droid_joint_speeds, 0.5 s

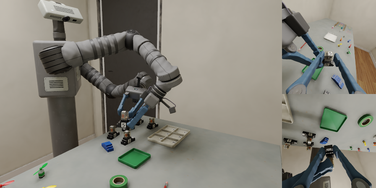R joints 108 -16 123 100 15 105 101, 351 -382 156, -55 25 -79, -37 -93 -3, 29. L joints 47 -16 -56 76 111 -87 -21, 325 -358 196, -49 -76 -42, -86 50 10, 34. Camera 222 -1122 444, 21 95 -21, 98 -22 0

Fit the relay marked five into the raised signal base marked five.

[0.00, 0.00, 0.00, 0.00, 0.00, 0.00, 0.00, 1.00, 0.05, 0.16, 0.06, 0.13, 0.14, -0.03, 0.19, 0.72]
